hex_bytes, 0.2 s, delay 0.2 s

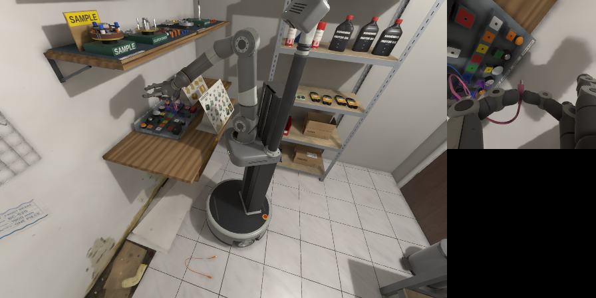R -392 553 1107, -70 64 32, -71 -57 -42, 4, tips 0 -16 159, 30 104 173, 0 11 161, -30 92 177. Base. Camera 1689, 3 67 75, 100 -5 0

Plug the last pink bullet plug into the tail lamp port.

7CD7E28027CC7DB7B9FFF8008008008007C88118008008008008107F1800800800
